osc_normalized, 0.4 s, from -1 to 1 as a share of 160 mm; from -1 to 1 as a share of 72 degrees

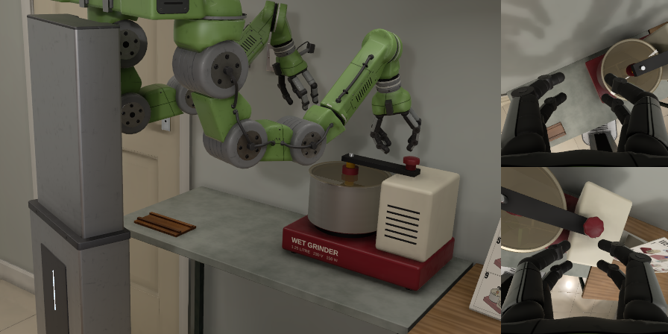R 638 -211 350, 31 -4 -95, 56 -80 22, 40, tips 18 -28 147, 18 28 146, -18 28 147, -18 -28 147. L 612 128 400, 42 -5 -91, -13 -99 0, 58, tips 19 37 146, 18 -38 147, -18 -37 147, -18 37 147. Base. Camera -639 -1288 784, 58 76 -30, 80 -60 3

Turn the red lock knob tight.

[-0.202, 0.004, 0.090, -0.010, -0.083, 0.095, 0.36, 0.000, 0.000, 0.000, 0.000, 0.000, 0.000, 0.000, 0.000, 0.000, 0.000, 0.000, 0.000, -0.001, 0.001, 0.000, 0.000, 0.000, 0.000, 0.07, 0.000, 0.000, 0.000, 0.000, 0.000, 0.000, 0.000, 0.000, 0.000, 0.000, 0.000, 0.000, 0.000, 0.000, 0.000]
